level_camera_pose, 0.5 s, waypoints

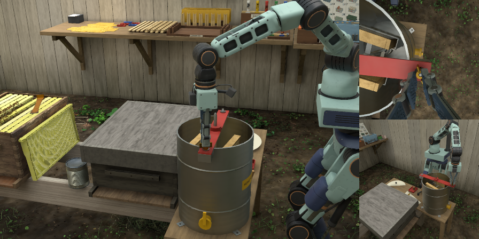R 72 597 1200, 1 100 0, 12 0 -99, 13. Base. Camera 1000, -1 40 92, 100 2 0
R518649550501600500512500401013 B500500500

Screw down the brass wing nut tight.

R518650550501600500511500401000
